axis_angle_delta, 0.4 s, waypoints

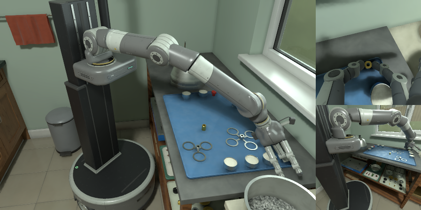R 955 155 816, 56 26 -79, 43 -90 0, 17, tips 0 -22 176, 30 125 157, 0 19 178, -30 125 157. Base. Camera 980 -709 1508, -52 66 -54, 79 61 -2

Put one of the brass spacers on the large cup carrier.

position: -0.8 0.6 2.0; rotation: -0.01 0.06 1.00 1.0; gripper: 0.0; thumb: 0.0 1.1 -0.4; index: 0.0 -1.2 0.9; middle: 0.0 -1.7 -0.7; ring: 0.0 -1.2 0.9
base: 0.0 0.0 0.0
